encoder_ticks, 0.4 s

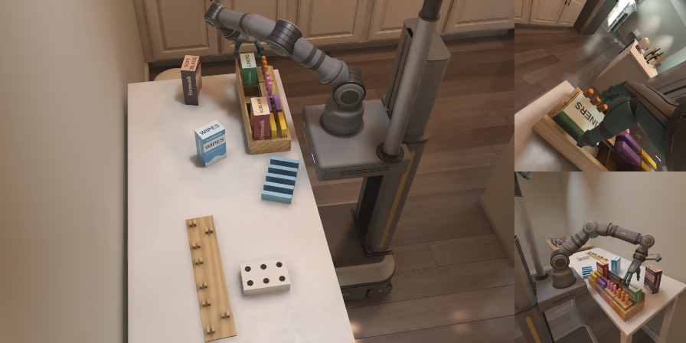R joints 9 48 -47 74 3 93 125, 339 -320 162, -1 0 -100, -100 -5 1, 74, tips 13 -4 105, 18 83 105, 4 82 106. Torso joints 576. Base. Camera 529 1254 1373, -9 -64 -76, -99 14 1
2153,2591,1514,2889,2081,3108,3466,74,13,-4,105,18,83,105,4,82,106,576,0,0,2048

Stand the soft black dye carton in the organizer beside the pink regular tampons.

2094,2544,1525,2924,1999,3023,3344,74,13,-4,105,18,83,105,4,83,106,576,0,0,2048
